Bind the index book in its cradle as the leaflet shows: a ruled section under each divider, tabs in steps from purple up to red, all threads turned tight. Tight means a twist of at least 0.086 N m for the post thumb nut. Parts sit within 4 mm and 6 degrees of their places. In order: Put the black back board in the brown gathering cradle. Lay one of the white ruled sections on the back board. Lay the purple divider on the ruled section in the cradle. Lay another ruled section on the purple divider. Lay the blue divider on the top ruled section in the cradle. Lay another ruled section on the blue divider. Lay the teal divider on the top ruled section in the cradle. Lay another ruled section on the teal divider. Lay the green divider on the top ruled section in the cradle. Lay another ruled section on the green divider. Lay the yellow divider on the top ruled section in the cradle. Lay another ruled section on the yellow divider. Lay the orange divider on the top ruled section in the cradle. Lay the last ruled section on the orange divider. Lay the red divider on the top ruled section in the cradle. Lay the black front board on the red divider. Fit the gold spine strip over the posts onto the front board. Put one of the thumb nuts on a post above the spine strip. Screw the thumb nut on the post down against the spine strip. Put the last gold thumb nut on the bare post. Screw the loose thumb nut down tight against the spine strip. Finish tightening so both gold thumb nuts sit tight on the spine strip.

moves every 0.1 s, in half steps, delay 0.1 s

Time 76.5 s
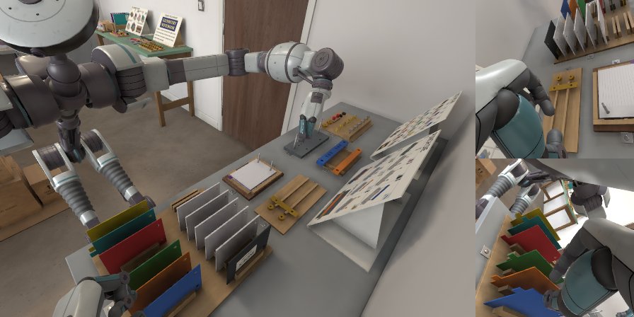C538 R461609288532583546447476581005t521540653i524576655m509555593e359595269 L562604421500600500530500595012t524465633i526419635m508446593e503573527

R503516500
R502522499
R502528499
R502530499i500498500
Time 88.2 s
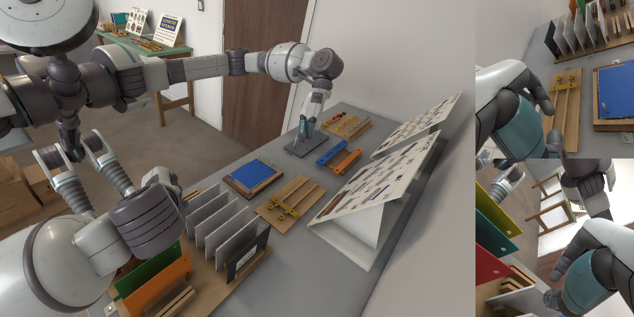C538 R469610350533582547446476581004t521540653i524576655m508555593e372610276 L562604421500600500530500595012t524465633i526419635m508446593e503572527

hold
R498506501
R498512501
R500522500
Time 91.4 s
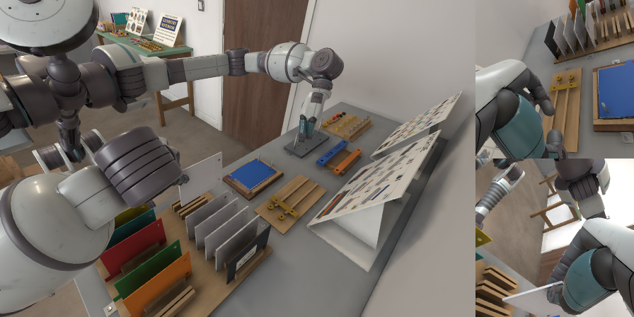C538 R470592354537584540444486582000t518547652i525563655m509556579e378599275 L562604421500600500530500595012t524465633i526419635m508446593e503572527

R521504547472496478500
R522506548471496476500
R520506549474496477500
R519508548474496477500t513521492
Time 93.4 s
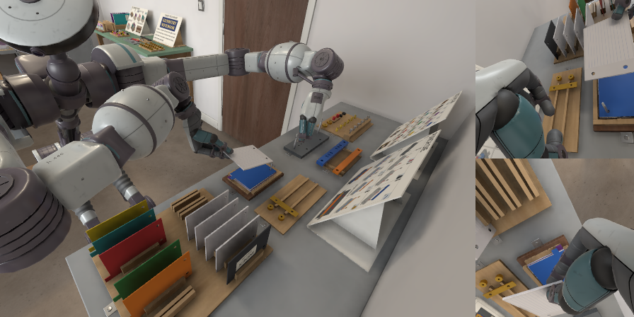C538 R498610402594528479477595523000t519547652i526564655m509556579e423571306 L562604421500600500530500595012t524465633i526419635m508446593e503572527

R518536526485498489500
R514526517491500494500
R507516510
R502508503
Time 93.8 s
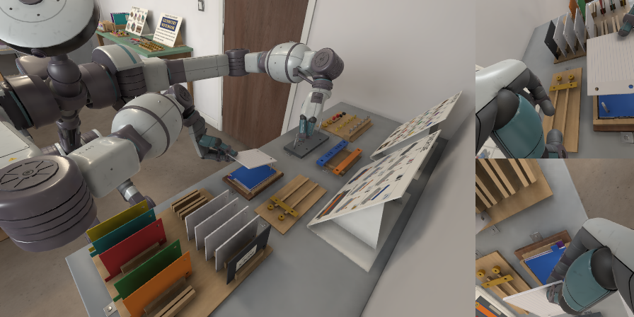C538 R501616406595520477483597516000t519547652i526564655m509556579e428571312 L562604421500600500530500595012t524465633i526419635m508446593e503573527

hold
hold
hold
R499502498504498499500
R498504497506496498500
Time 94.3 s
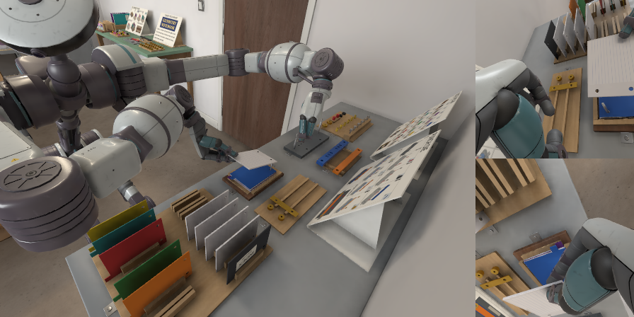C538 R501616407595521478483597517000t519547652i526564655m509556579e428572311 L562604421500600500530500595012t524465633i526419635m508446593e503573527

R498506494509494496500
R498508494514494495500
R502508499514494495500
R508506504509496496500
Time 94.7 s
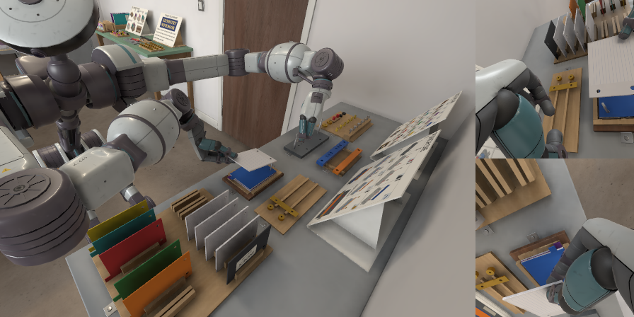C538 R501618406597520483484596524000t519547652i526564655m509556579e424577306 L562604421500600500530500595012t524465633i526419635m508446593e503573527

R511504512
R512504514502498499500
R510504510
R506502505
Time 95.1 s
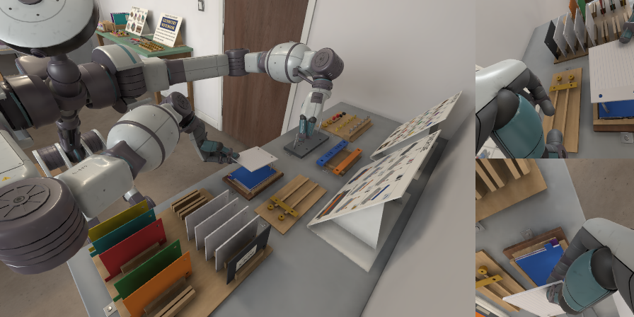C538 R503618408597519485486595527000t519547652i526564655m509556579e425579307 L562604422500600500530500595012t524465633i526419635m508446593e503573527

R504500502
hold
hold
hold
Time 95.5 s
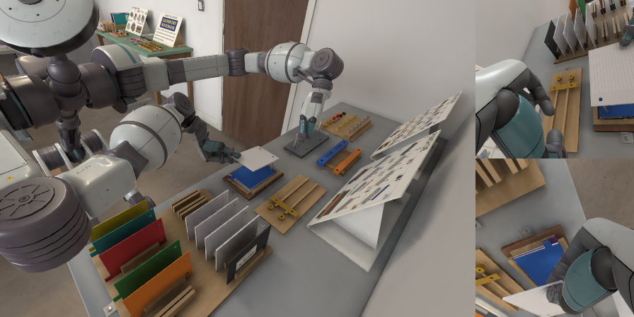C538 R504619409597519485486595527000t519547652i526564655m509556579e425579307 L562604421500600500530500595012t524465633i526419635m508446593e503573527

R500502500
R500506500
R500510500e500500500
R500514500
R500514500
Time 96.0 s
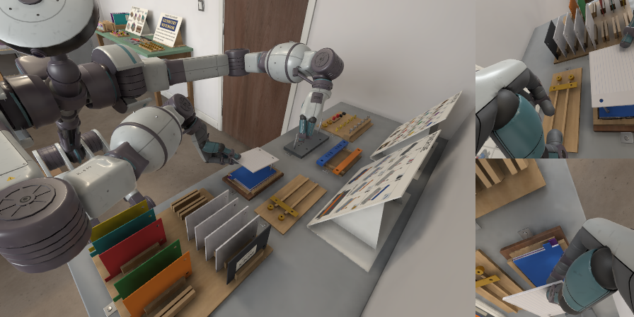C538 R504621409597519485486595526000t519547652i526564655m509556579e425580307 L562604421500600500530500595012t524465633i526419635m508446593e503573527

R500516500
R500512500
R500510500
hold
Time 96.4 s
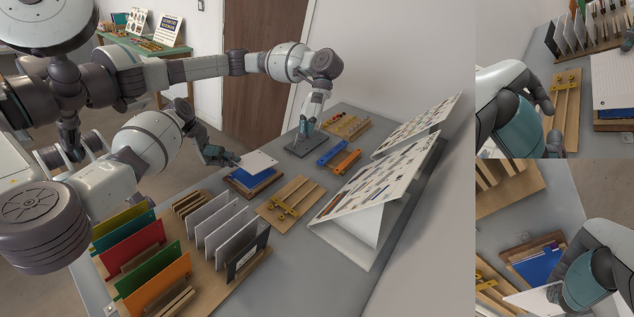C538 R504623409597519485486595527000t519547652i526564655m509556579e425582307 L562604421500600500530500595012t524465633i526419635m508446593e503573527

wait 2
R500500500
R500502500
R500506500
R500510500
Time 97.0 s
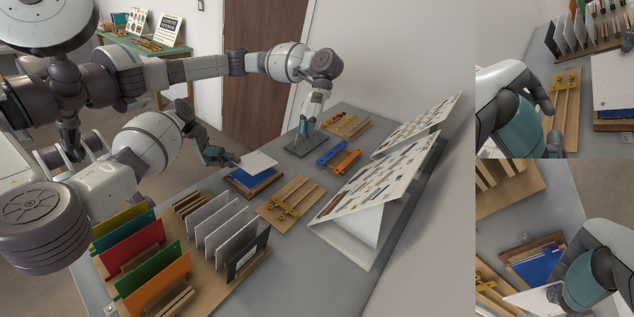C538 R504624409597519485486595527000t519547652i526564655m509556579e425582307 L562604421500600500530500595012t524465633i526419635m508446593e503573527

R500512500
R500514500
R499512498
R499508498e499496498
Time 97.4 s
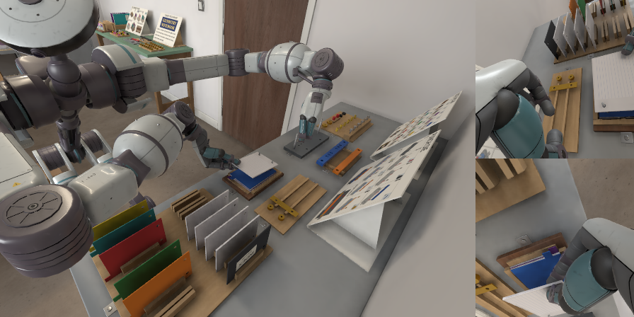C538 R504627409597519485486595527000t519547652i526564655m509556579e425584307 L562604421500600500530500595012t524465633i526419635m508446593e503573527

Re500494500
hold
hold
hold
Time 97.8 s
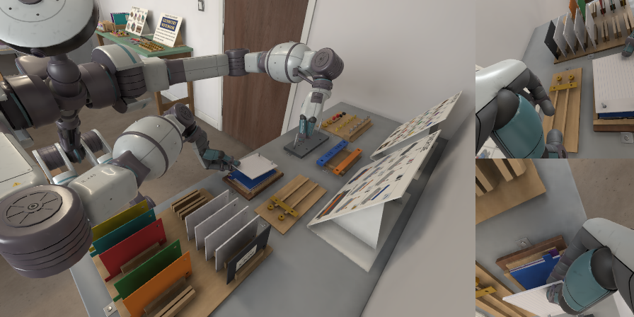C538 R504627409597519485486595527000t519547652i526564655m509556579e425583307 L562604421500600500530500595012t524465633i526419635m508446593e503573527

R501506502498500501500
R501512502495500503500
R501514502493500505500
R500514500495500503500t511515495i502487495
R500510500t504505499i501495499
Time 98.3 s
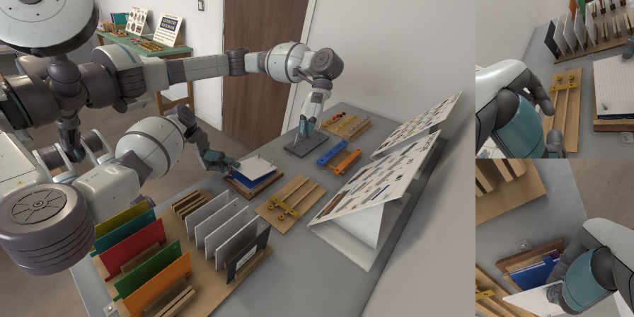C538 R504630409597521485483596523000t519547652i526564655m509556579e426584309 L562604421500600500530500595012t524465633i526419635m508446593e503573527

R500504497t500499500i500501500
R500500497
R500498497500500503500i499502500
R500498497502500506500t501501499i499506501
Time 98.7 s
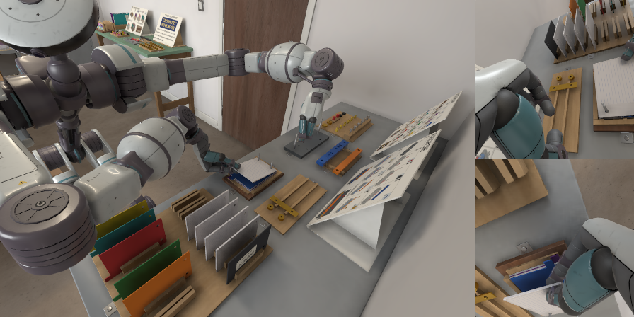C538 R504631408597521485483596523000t518544653i526563655m509556579e426584309 L562604421500600500530500595012t524465633i526419635m508446593e503573527

R502498499503500510500t501499499i499507500
R502498496503500518500t502495500i498514500m500499504
R504496495503500525500t503493501i498518499m500498508e503480505
R503494493503500525500t502496501i499509499m500498509
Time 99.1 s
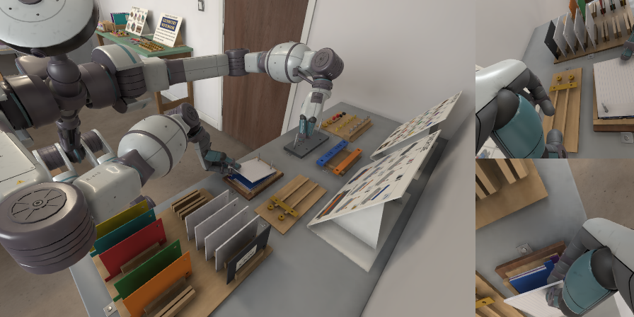C538 R504631407594531485473593524002t519541652i524572655m509555581e426581309 L562604421500600500530500595012t524465633i526419635m508446593e503573527

R497494492503500522500t501499501i499503500m500498506
R491500484505500518500t500502501m500499504
R488494479505502514500t500502500i500497500m500500503
R482482478506502513500i500498500m500500503
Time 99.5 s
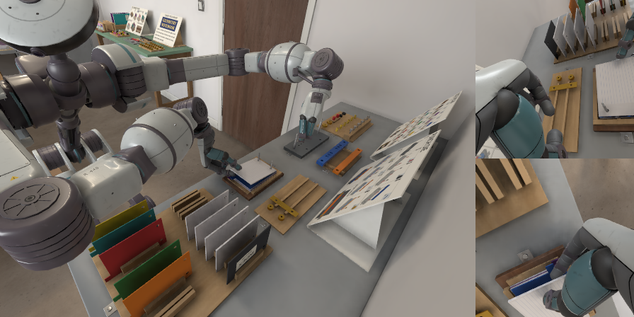C538 R503631405588546486459587527006t521539654i523578655m509553589e425580307 L562604421500600500530500595012t524465633i526419635m508446593e503572527

R477466482512504514500
R474448484520506518500m500501502e475488471
R472434485525508519500e472486468
R471432479527508520500
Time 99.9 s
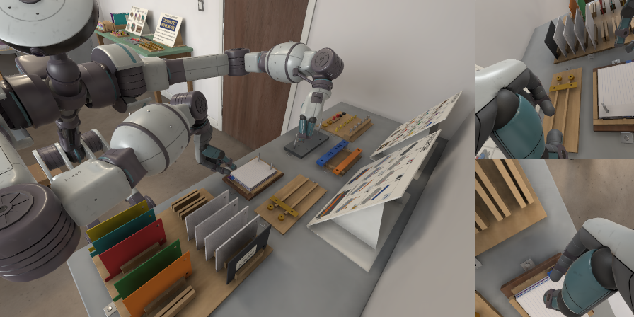C538 R497622401582557490450578538004t521541653i524577655m509554592e419578301 L562604421500600500530500595012t524465633i526419635m508446593e503573527

R464440469527508520500
R454454452525506519500
R442470436524506517500
R437482425523506518500
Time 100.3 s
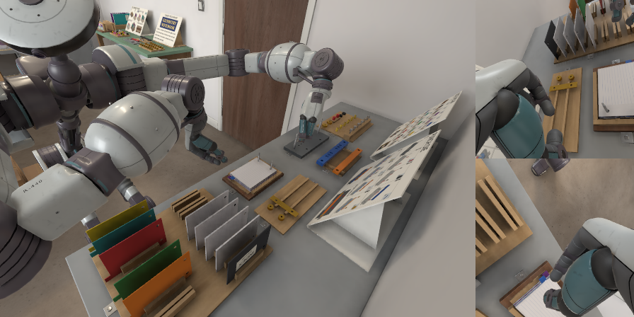C538 R488611393572569498443561554004t521541653i524576655m509554592e407581290 L562604422500600500530500595012t524465633i526419635m508446593e503573527

R433488420522506517500
R432490418522506517500e398526439
R431490416522506517500
R431490416522506517500
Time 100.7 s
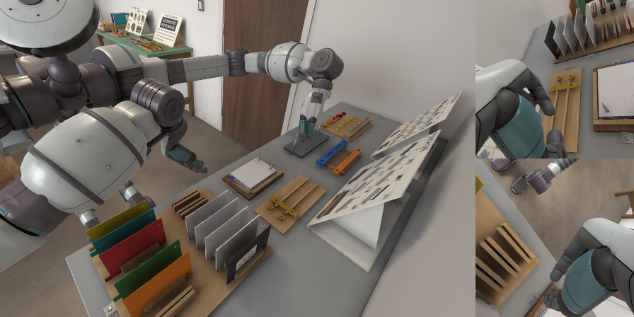C538 R473608376563577507439544566004t521541653i524576655m509554592e386587277 L562604421500600500530500595012t524465633i526419635m508446593e503572527

R431490416522506517500
R431490416520506518500
R431492416520506518500
R432490418522506517500
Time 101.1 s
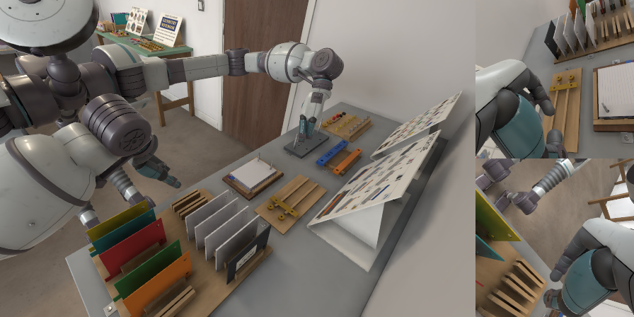C538 R457606359555582517438526574004t521541653i524576655m509554592e363592269 L562604421500600500530500595012t524465633i526419635m508446593e503572527

R431490416522506517500
R433492415520506518500
R434494417521506519500e401500489
R439500423523506518500e411504495
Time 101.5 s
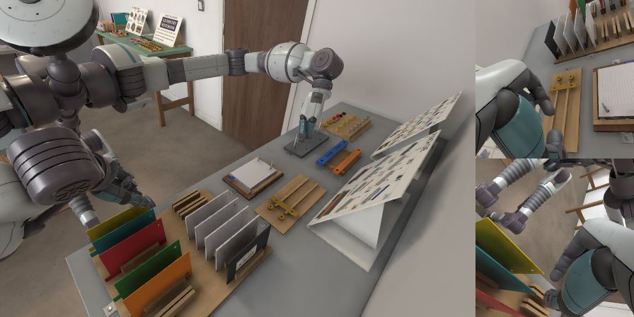C538 R442604341546584528439506579004t521541653i524576655m509554592e340594266 L562604421500600500530500595012t524465633i526419635m508446593e503573527

R444508432523506518500
R452520443523506518500
R464526452520506518500
R476524466515504514500
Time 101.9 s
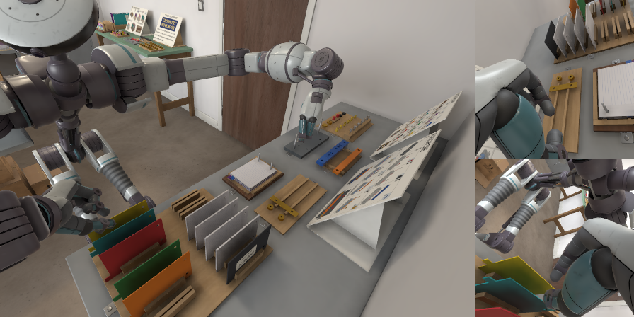C538 R430606328537583541444485581004t521541653i524576655m509554592e325597266 L562604421500600500530500595012t524465633i526419635m508446593e503573527

R485518479511502509500
R491510491
hold
R500500500498500501500
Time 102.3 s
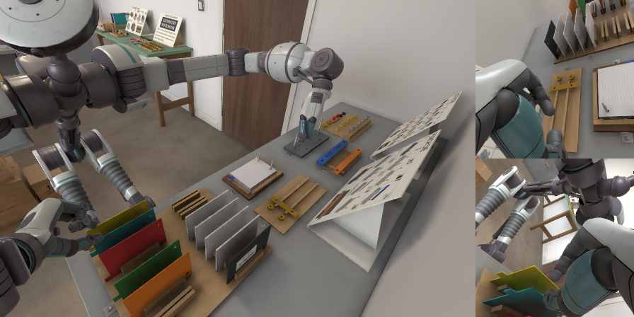C538 R427609324533582547446476581004t521541653i524576655m509554592e322599267 L562604421500600500530500595012t524465633i526419635m508446593e503573527

hold
hold
R500506500
R502512499
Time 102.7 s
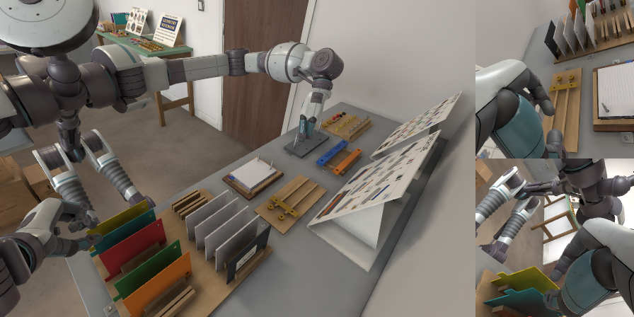C538 R427609324533583546446476581004t521541653i524576655m509554592e323599267 L562604421500600500530500595012t524465633i526419635m508446593e503573527

R502522499
R502530499t500501500
R500536500t500504500i500496500
R500536500
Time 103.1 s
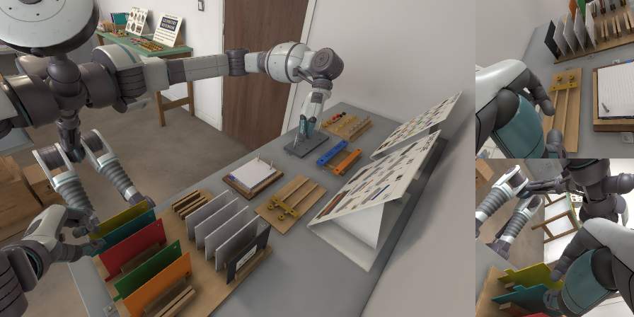C538 R427616324533582546446476581003t521542653i524576655m509554592e322601267 L562604421500600500530500595012t524465633i526419635m508446593e503573527

R499528498t500504500
R499520498t500504500i500496500
R500510500t500504500i500496500
Rt500504500i500496500
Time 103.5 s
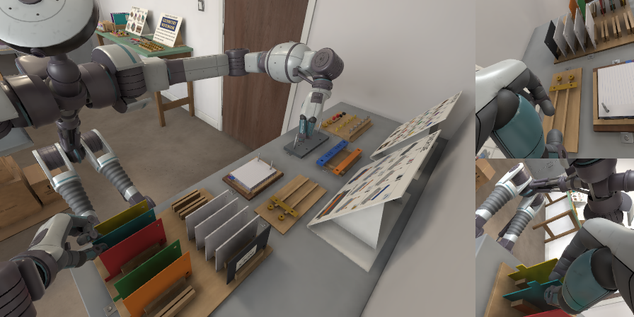C538 R427620324532582546446476581000t521546653i524572655m509554592e321603268 L562604421500600500530500595012t524465633i526419635m508446593e503573527

Rt500504500i500496500
Rt500504500i500496500
Rt500502499i500498499
Rt501508497i502491497m500500498
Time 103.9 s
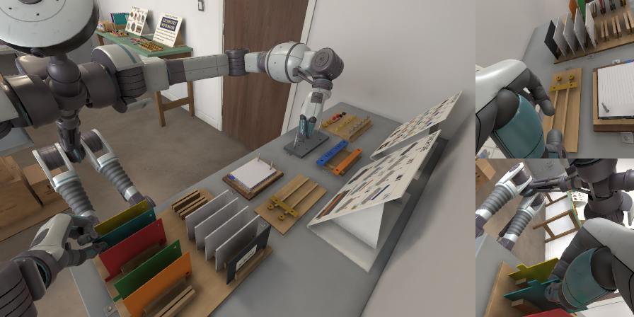C538 R427620324533583546446476581000t521549653i525568655m509554592e321603268 L562604421500600500530500595012t524465633i526419635m508446593e503573527

Rt502515494i503485494m500499496
Rt502517493i503483493
Rt502517494i503483493m500500496
Rm500500496
Rm500500496
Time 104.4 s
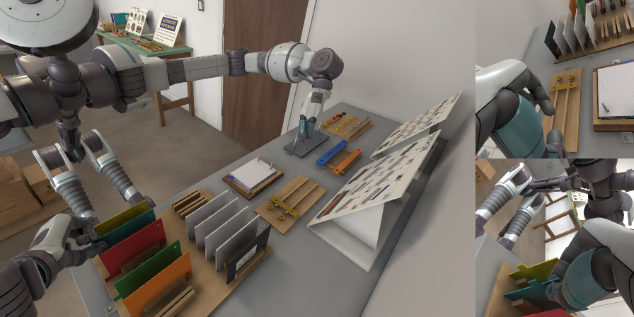C538 R427620324533583546446476581000t521551652i525567654m509553588e321603268 L562604421500600500530500595012t524465633i526419635m508446593e503573527

R500492500m500500496
R500480500
R500460500m500500496
R500442500e508474494
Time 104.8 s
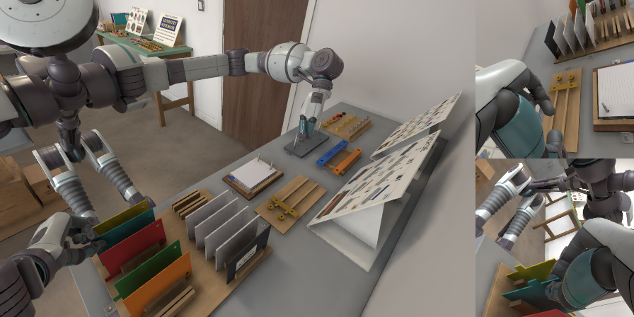C538 R427617324533583546446476581000t522551653i527567655m509554583e322601267 L562604421500600500530500595012t524465633i526419635m508446593e503573527

R500424500
R501414502t502516494m500501498
R507416510498500497500
R515428518494498495500
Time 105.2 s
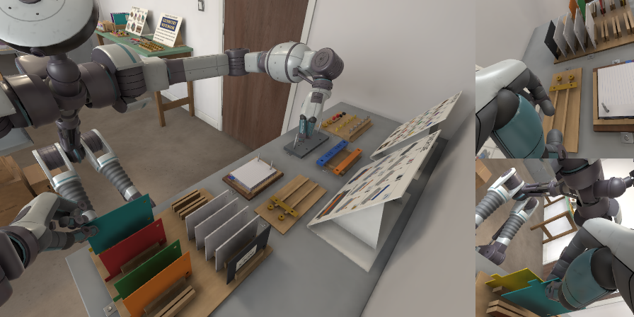C538 R427603324533583546446476581000t522551653i527567655m509554580e324596266 L562604421500600500530500595012t524465633i526419635m508446593e503572527

R528454536488498489500m500501499
R541478552480498482500
R548496561475498478500e555480498
R551504565474496477500e559480500
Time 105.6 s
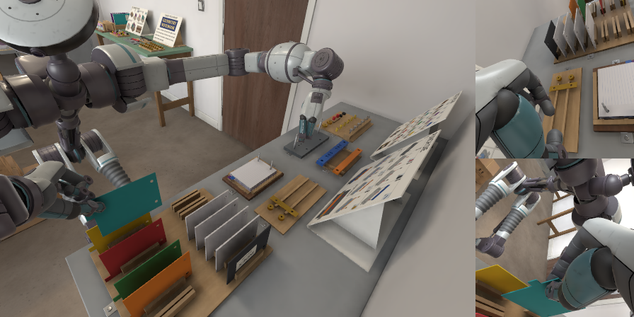C538 R433592331539584538444489582000t522551653i527567655m509555579e334592265 L562604421500600500530500595012t524465633i526419635m508446593e503572527

R553506568474496477500e563482502
R555508567473496475500
R555508567473496475500
R553510568473498475500
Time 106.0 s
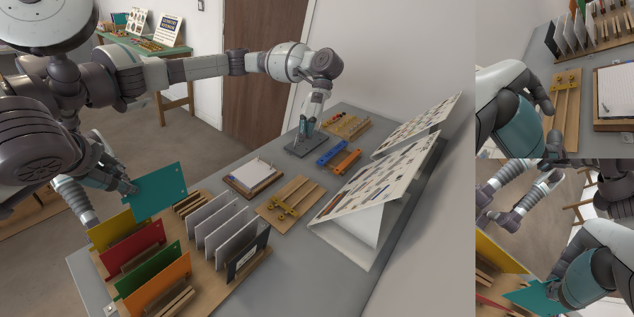C538 R447593346554582520442519579000t522551653i527567655m509556579e352586266 L562604421500600500530500595012t524465633i526419635m508446593e503572527

R553508568474498474500t503516494
R555508567474496474500
R555510567473496475500
R555510567473496475500e582466526
